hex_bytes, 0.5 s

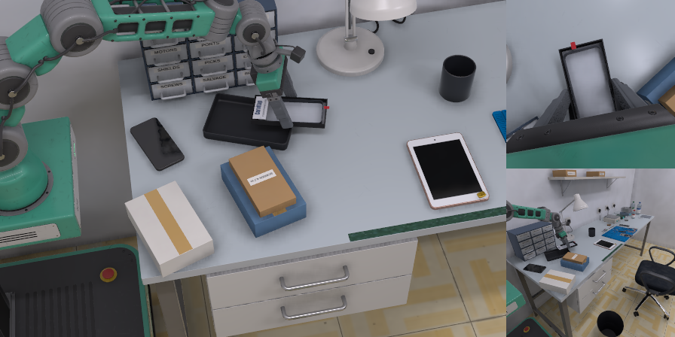R 14 1404 1316, 28 96 -3, -13 0 -99, 79. Camera 1474, -4 78 63, 100 5 0

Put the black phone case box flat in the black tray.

4567F77677AC7FD91D553
